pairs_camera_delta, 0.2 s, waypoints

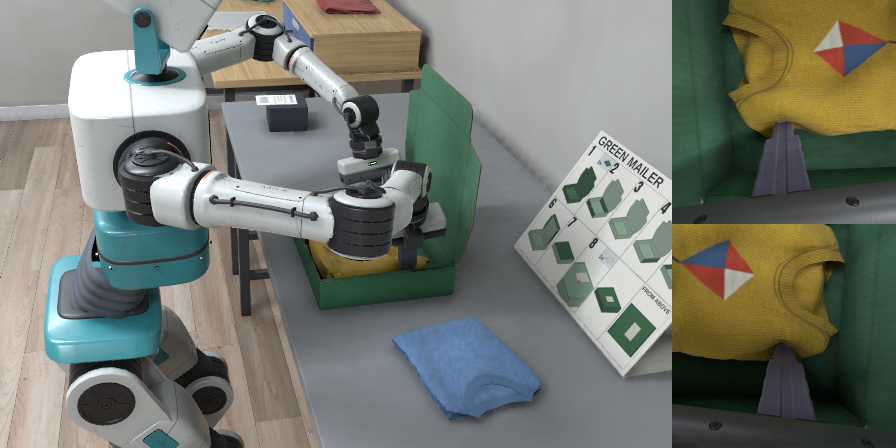R 140 97 1443, 5 67 74, 98 -19 10, 0. L 98 11 1590, 18 94 28, -95 24 -18, 0. Base. Camera 824, 3 -87 -50

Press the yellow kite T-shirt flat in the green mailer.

R: position x=-2 y=-3 z=+5 rotation rx=+2.5 ry=-0.1 rz=+0.4 grip=+1 | L: position x=+1 y=+2 z=-5 rotation rx=-2.7 ry=+0.3 rz=-0.8 | base forward=+0 left=+0 turn_left=+0.0
